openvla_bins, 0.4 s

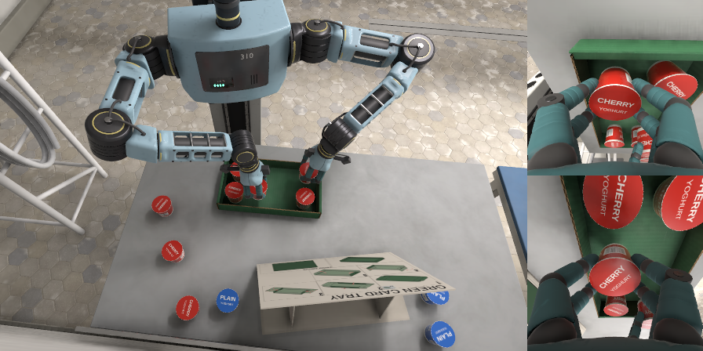R -18 38 965, 16 50 85, 10 -87 49, 37, tips 19 -27 131, 19 27 131, -19 27 131, -19 -27 131. L 148 -13 1010, -27 45 85, -9 87 -48, 38, tips 19 27 130, 19 -27 131, -19 -27 131, -19 27 131. Base. Camera 1799, 1 -49 -87

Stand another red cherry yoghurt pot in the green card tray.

128 137 144 128 128 128 53 128 124 129 128 134 129 128 135 129 128 122 129 127 134 140 128 128 128 55 128 132 129 128 121 130 128 121 130 128 135 130 128 128 128
